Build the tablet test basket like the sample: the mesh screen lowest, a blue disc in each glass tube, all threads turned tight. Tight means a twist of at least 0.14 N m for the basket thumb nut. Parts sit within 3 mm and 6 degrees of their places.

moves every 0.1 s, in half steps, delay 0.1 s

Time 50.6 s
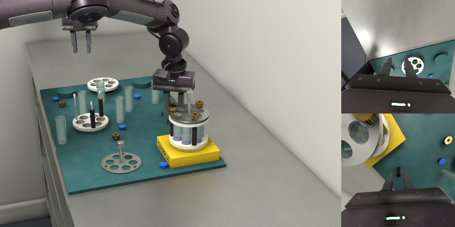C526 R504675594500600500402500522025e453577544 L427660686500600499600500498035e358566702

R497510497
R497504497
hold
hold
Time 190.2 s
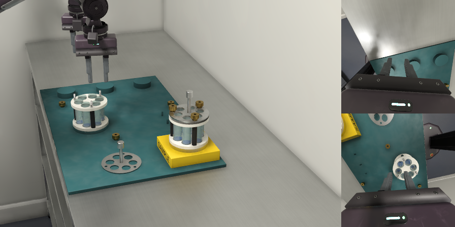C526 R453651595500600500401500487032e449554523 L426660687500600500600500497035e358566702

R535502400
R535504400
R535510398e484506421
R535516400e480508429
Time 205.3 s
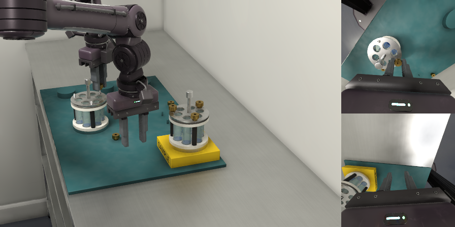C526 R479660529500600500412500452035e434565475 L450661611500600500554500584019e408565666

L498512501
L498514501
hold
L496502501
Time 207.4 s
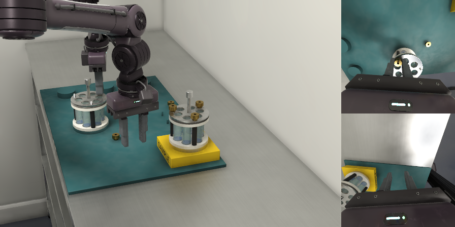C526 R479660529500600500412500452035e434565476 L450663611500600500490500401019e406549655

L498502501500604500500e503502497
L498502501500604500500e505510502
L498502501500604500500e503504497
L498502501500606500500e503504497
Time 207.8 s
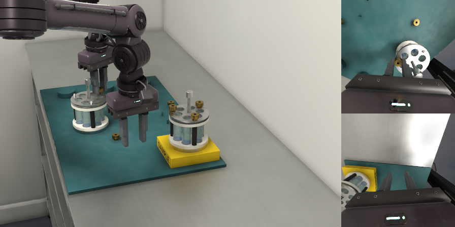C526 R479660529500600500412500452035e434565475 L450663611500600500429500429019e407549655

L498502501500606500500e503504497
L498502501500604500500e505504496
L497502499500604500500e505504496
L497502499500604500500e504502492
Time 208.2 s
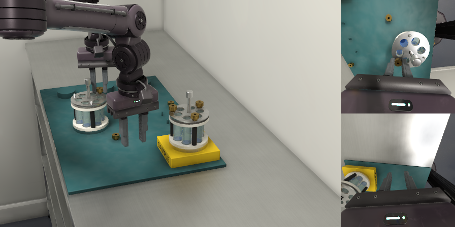C526 R479660529500600500412500452035e434565475 L450663611500600500400500501019e406549655

L497502499500604500500
L497502499500604500500
L497502499500598500510
L496502500500562500508
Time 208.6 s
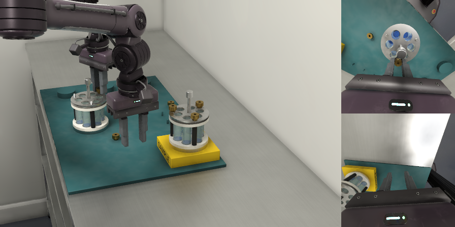C526 R479660529500600500412500452035e434565475 L450663611500600500436500576019e405545651

L496502501500522500500
hold
hold
hold
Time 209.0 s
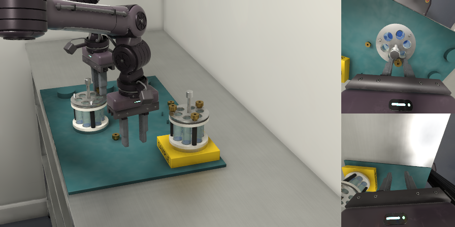C526 R480660529500600500412500452035e434565475 L450664611500600500443500582027e405544650

hold
hold
L498498501
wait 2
L496500501500456500500
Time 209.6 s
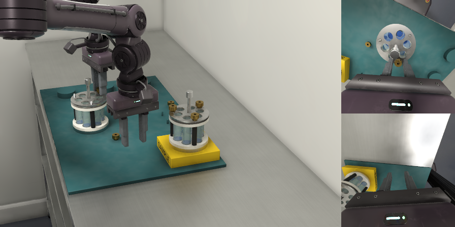C526 R479660529500600500412500452035e434565475 L450664610500600500443500582027e405544650

L496498501500410500500
L496498501500392500500
L499500503500392500500
L498500501500392500500
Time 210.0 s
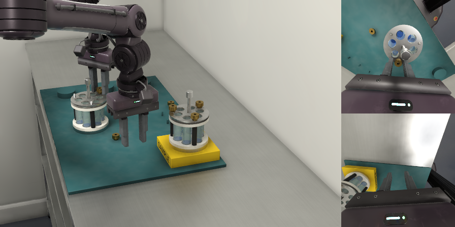C526 R479660529500600500412500452035e434565475 L450664610500600500409500541027e406548654

L496498501500392500500
L496498501500392500500e506526517
L496498501500392500500
L498498501500392500500
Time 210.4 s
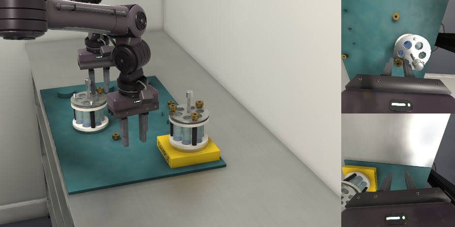C526 R479660529500600500412500452035e434565475 L450664611500600500412500452027e408556661

L498500501500394500500
L498500501502392499500
L496498501502392499500
L496498501499392498500e503522508
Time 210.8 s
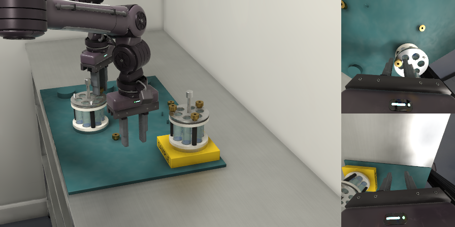C526 R479660529500600500412500452035e434565475 L450664610500600500465500406027e409562664

L496498501499392498500
L496498501500392500500
L496500501500392500500e504518500
L499500503500392500500e503506497
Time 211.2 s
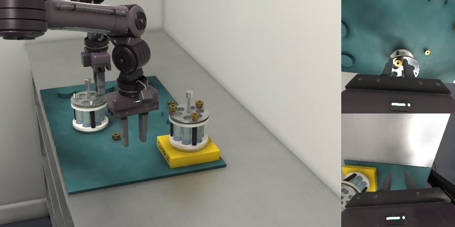C526 R479660529500600500412500452035e434565475 L450663610500600500545500411027e409567666

L498498501500392500500e502498495
L498498501500392500500e502498495
L496498501500394500500e502498495
L496498501500392500500e502504499
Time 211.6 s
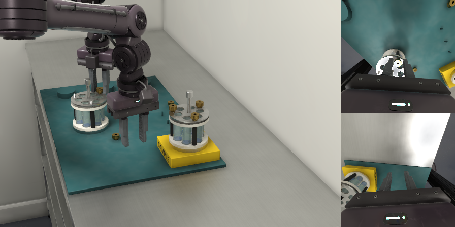C526 R479660529500600500412500452035e434565475 L450663611500600500598500482027e409567666

L496498501500392500500e502506499
L498500501500392500500e502504499
L498498501500392500500e502504499
L496498501500392500500e501498497
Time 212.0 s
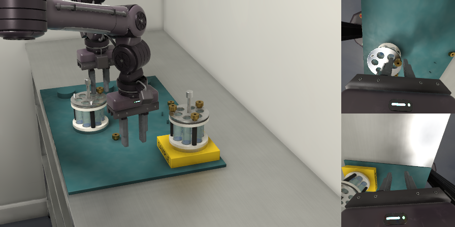C526 R479660529500600500412500452035e434565475 L450663611500600500586500551027e409568666

L496498501500392500500e502504499
L498498501500392500500e502504499
L497500503500400500500e501502497
L496500501500436500500
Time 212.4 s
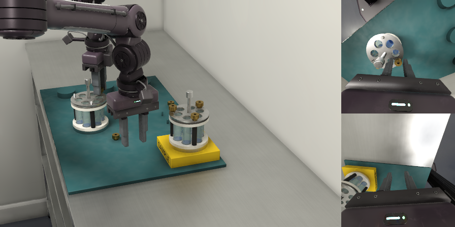C526 R479660529500600500412500452035e434565475 L450663610500600500521500598027e409568667

L498498501
hold
L496498501499500498473
hold
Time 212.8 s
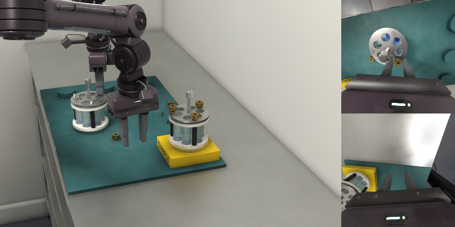C526 R479660529500600500412500452035e434565475 L450663611500600500493500600027e409568667

hold
hold
hold
hold
hold
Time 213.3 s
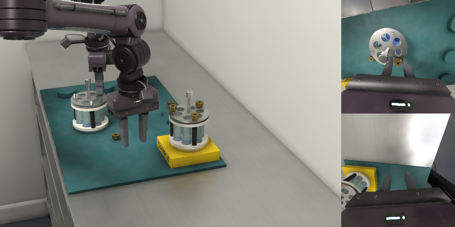C526 R479660529500600500412500452035e434565475 L450663611500600500493500600027e409568667

hold
hold
hold
L498500501500546500500
L498500501500592500500e503476484
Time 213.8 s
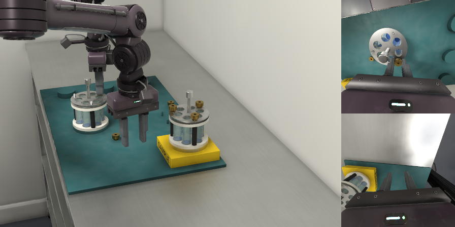C526 R479660529500600500412500452035e434565475 L450663611500600500498500600019e409567667

L496500501500608500500
L496500501500610500500
L496500501500610500500e499474481
L496500501500608500500
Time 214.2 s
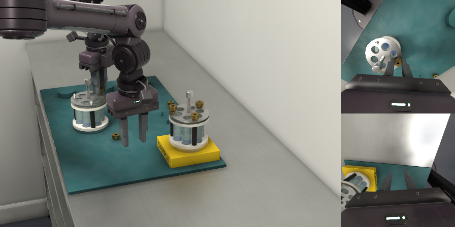C526 R479660529500600500412500452035e434565475 L450663610500600500571500570019e408561664

L499500503500608500500
L499500503500608500500e500470477
L499500503500610500500
L499500503500610500500
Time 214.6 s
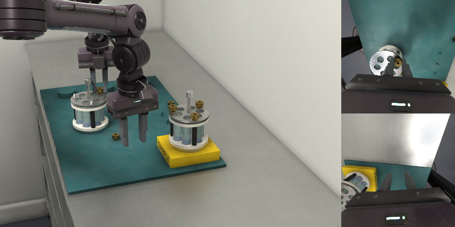C526 R479660529500600500412500452035e434565476 L450663610500600500600500495019e408554660

L499500503500608500500e497472474
L499500503499608498500
L499500503499608498500e498488484
L499500503499608498500e501496491
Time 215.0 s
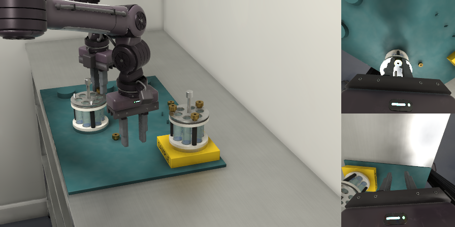C526 R479660529500600500412500452035e434565476 L450663610500600500564500423019e406549655

L499500503499610498500e502500495
L499500503499610498500e504504499
L501500502499608498500e504506499
L500500500499608498500e504506499
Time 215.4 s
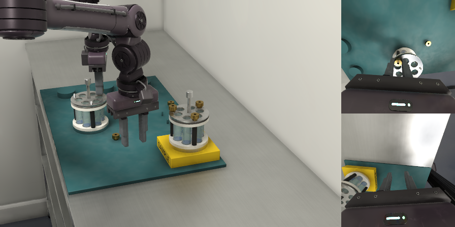C526 R479660529500600500412500452035e434565476 L450663611500600500497500400019e406549655

L500500500499608498500e503506501
L500500500500610500500e502500495
L500500500498610501500e502502499
L498500501497608499500e503506501
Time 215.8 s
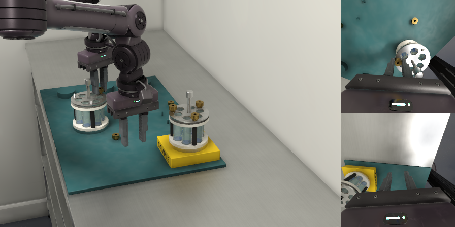C526 R479660529500600500412500452035e434565476 L450663611500600501418500443019e407549654

L498500501499608498500e501502497
L498500501500610500500e504504499
L498500501500610500500e503504497
L498500501500608500500e502502495
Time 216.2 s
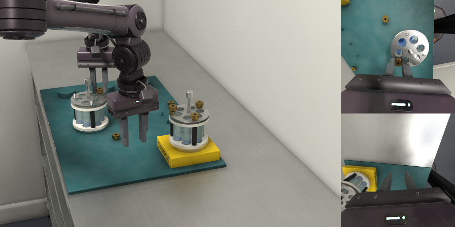C526 R479660529500600500412500452035e434565476 L450663611500600500402500521019e406549655

L498500501500608500500
L498500501500602500510
L498500501500564500508
L498500501500522500500
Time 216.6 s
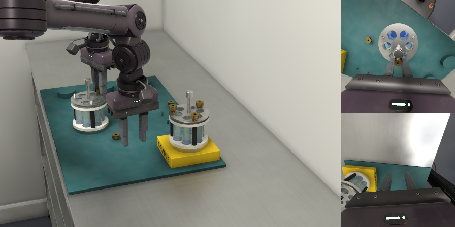C526 R479660529500600500412500452035e434565475 L450663611500600500439500579019e406546652

hold
hold
hold
hold
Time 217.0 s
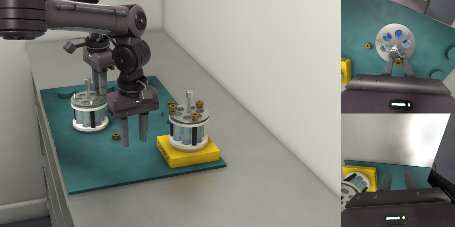C526 R480660529500600500412500452035e434565475 L450664611500600500447500585027e406546651

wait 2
L496498501
hold
L497498503
hold
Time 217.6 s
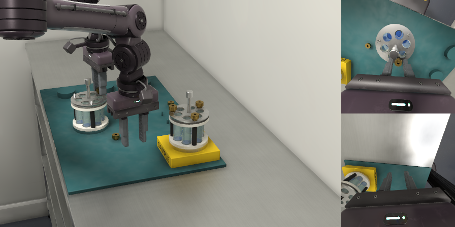C526 R479660529500600500412500452035e434565475 L450664611500600500447500585027e406545651

hold
hold
L496500501500458500500
L496500501500414500500
L496498501500398500500
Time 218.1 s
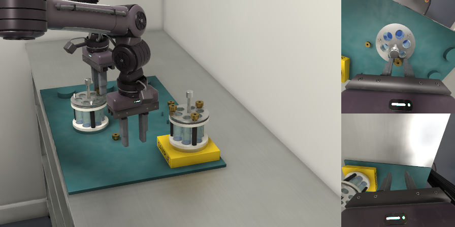C526 R479660529500600500412500452035e434565475 L450663611500600500437500578027e406546652

L496498501500398500500
L498500501500398500500
L498500501500398500500
L498498501499398498500
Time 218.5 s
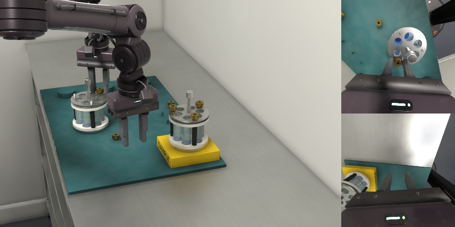C526 R479660529500600500412500452035e434565475 L450664611500600500401500511027e407553658

L496498501499398498500
L496500501500398500500e506524511
L496500501500400500500
L498498501500400500500
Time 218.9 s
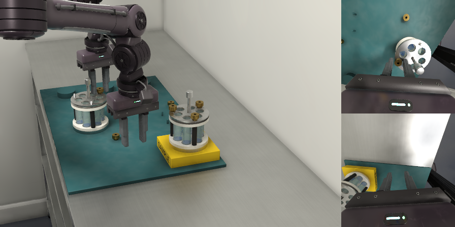C526 R479660529500600500412500452035e434565475 L450664611500600500421500438027e408559663

L496498501500398500500
L496498501500398500500
L496500501500398500500
L498500501500398500500e504524505
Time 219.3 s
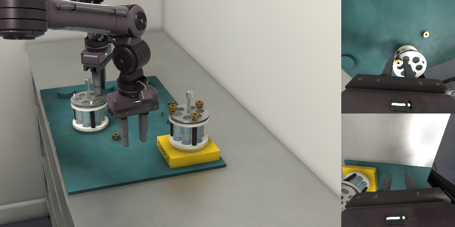C526 R479660529500600500412500452035e434565475 L450663611500600500496500400027e409567666

L498498501500398500500e502502495
L496498501500398500500
L496498501500398500500e501498497
L496500501500398500500e502496495
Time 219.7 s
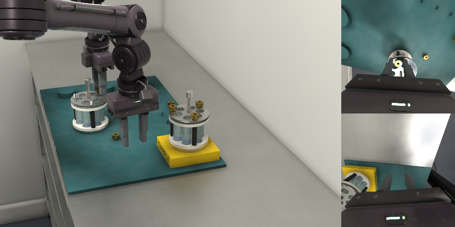C526 R479660529500600500412500452035e434565475 L450663611500600500560500420027e409568667

L498498501500398500500e504504494
L496500501500398500500e504506494
L496498501500398500500e502500495
L498498501500398500500e502496495
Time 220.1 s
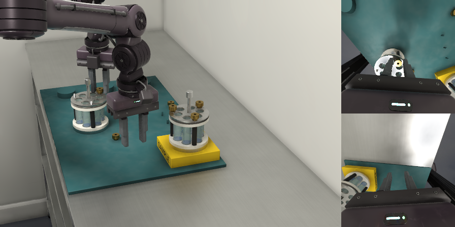C526 R479660529500600500412500452035e434565475 L450664611500600500600500494027e409567667

L498498501500398500500
L496500501500398500500e502500495
L496500501500398500500
L498496501500398500500e501500497
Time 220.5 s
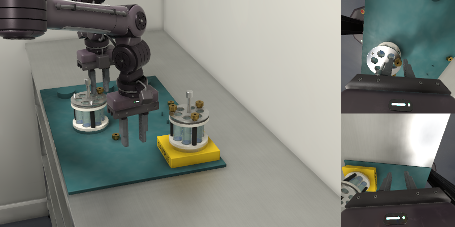C526 R479660529500600500412500452035e434565475 L450664611500600500581500558027e409567666

L497498503500398500500e501498497
L496498501500398500500
L496500501500404500500e502520506
L497500503500440500500
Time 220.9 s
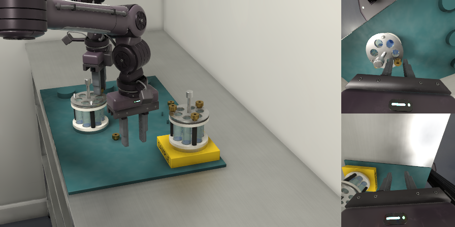C526 R479660529500600500412500452035e434565475 L450663611500600500508500600027e409569667

hold
hold
L497498499500500500473
hold
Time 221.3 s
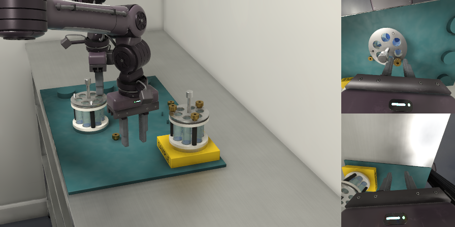C526 R479660529500600500412500452035e434565475 L450663611500600500491500600027e409570667

L496500501
hold
hold
hold
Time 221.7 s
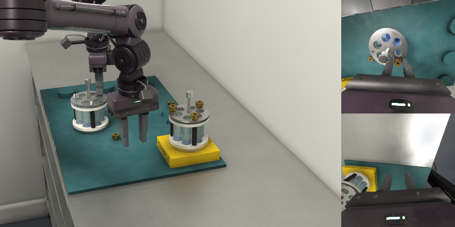C526 R479660529500600500412500452035e434565475 L450664611500600500491500600021e409570667

hold
hold
L496498501499546498500
L496498501499592498500e500478489
L496498501500608500500
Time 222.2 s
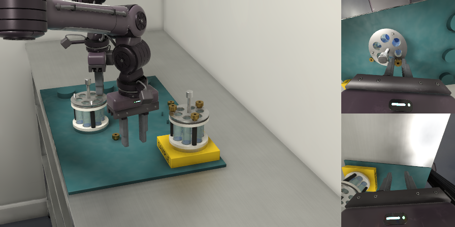C526 R479660529500600500412500452035e434565475 L450664611500600500504500600019e409569667

L496498501500608500500
L496498501500608500500e499470485
L496498501500610500500
L496498501500610500500
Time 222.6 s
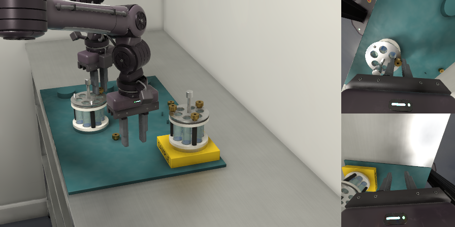C526 R479660529500600500412500452035e434565475 L450664611500600500582500557019e408561664

L496498501500610500500e499474481
L496498501500608500500
L496498501500608500500e498472477
L496498501500608500500
